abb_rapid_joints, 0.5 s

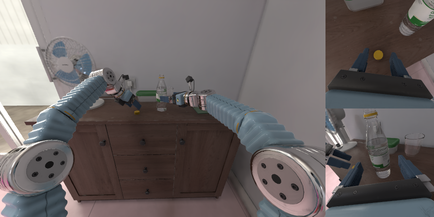R joints -47 20 -43 80 70 34 99, 662 -52 902, 75 64 -18, 65 -76 0, 94. L joints -14 26 3 49 -6 71 157, 648 142 857, 55 -36 -76, -55 -84 0, 56. Torso joints 161. Camera 65 -2 1099, 91 -2 -41, -2 -100 0
T_ROB_R: MoveAbsJ [-47.2,20.4,-42.8,80.1,70.3,34.3,99.3], vmax, fine, tool0;
T_ROB_R: g_MoveTo 94.0;
T_ROB_L: MoveAbsJ [-13.9,26.1,2.8,49.4,-5.9,71.3,156.8], vmax, fine, tool0;
T_ROB_L: g_MoveTo 56.0;
Set_torso [161.2];

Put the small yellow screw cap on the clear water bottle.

T_ROB_R: MoveAbsJ [-42.2,32.8,-40.8,66.1,72.7,35.9,104.8], vmax, fine, tool0;
T_ROB_R: g_MoveTo 86.0;
T_ROB_L: MoveAbsJ [-13.2,26.4,2.6,54.7,-5.5,65.7,156.4], vmax, fine, tool0;
T_ROB_L: g_MoveTo 46.0;
